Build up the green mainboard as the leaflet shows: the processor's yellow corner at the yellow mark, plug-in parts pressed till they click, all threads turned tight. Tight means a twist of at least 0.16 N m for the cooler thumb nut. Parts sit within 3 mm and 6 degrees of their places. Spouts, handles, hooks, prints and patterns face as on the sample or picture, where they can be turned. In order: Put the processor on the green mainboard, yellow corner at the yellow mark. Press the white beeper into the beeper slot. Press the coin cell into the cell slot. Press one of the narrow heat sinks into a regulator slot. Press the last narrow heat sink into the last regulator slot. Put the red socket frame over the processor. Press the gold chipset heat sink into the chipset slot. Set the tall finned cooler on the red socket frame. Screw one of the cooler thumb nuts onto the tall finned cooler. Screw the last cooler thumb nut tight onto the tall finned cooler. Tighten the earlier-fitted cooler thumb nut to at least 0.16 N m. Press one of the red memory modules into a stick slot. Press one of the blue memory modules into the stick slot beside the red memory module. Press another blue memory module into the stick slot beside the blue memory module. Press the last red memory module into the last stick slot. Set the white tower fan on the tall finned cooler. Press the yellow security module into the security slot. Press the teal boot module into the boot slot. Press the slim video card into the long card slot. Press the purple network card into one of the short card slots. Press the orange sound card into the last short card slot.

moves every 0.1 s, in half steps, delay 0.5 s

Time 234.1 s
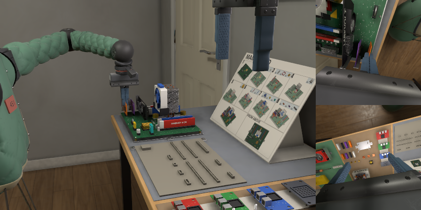C516 R530522378500600500474500597110e426494312 L465595579500600500403500474001e387536677

hold
hold
L497498501500500500519
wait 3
L497496501
L498482499
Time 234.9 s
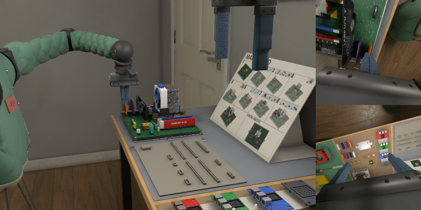C516 R530522377500600500474500597110e425494312 L465595579500600500403500474001e387536677

L498464499
L498448499
L497442501
L496462501
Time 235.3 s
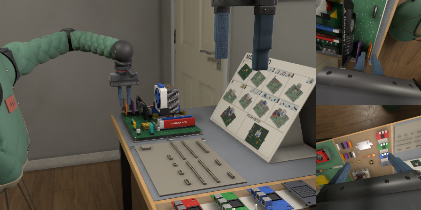C516 R530522378500600500474500597110e425494312 L465595579500600500403500474020e387536677

L496490501498500499500
L497506501
hold
hold
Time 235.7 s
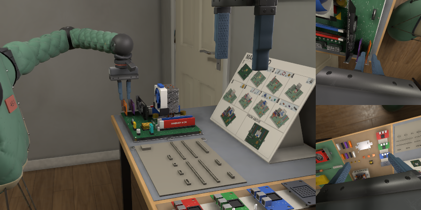C516 R530522378500600500474500597110e425494312 L465587578500600500403500474020e387534677

L497498501
L497496501500500500540
L497482501500500500540
L497462501500500500540e506482495
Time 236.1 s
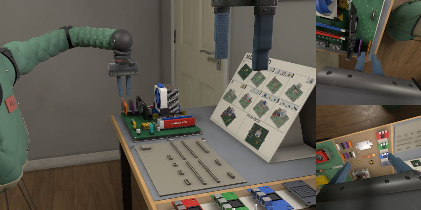C516 R530522378500600500474500597110e425494312 L465585578500600500403500474020e386533677

L490438497500500500540e504472495
L480420491500500500539e502468494
L468414483e500464494
L459422478
L452426474
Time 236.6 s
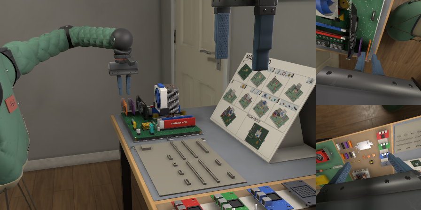C516 R530522378500600500474500597110e425494312 L465583578500600500403500474030e386532677

L446430470
L452444474
L464462482500500500500
L480478491
